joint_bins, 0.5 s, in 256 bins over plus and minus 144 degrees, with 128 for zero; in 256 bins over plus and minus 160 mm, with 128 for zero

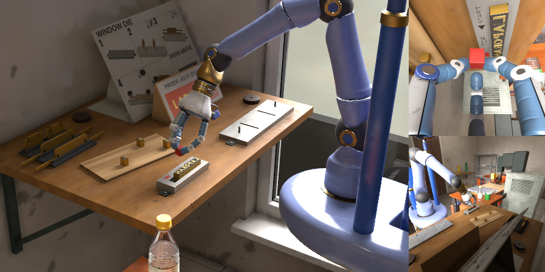R joints -2 11 26 116 40 42 -147, 411 304 82, 4 58 -82, -83 47 29, 16, tips 0 -18 146, 14 9 147, -11 6 144. Torso joints 366. Base. Camera -629 1480 911, 56 -69 -45, -77 -64 2

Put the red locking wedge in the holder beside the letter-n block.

122 132 131 125 125 126 130 0 128 128 128 128 128 128 128 128 128 128 128 128 128
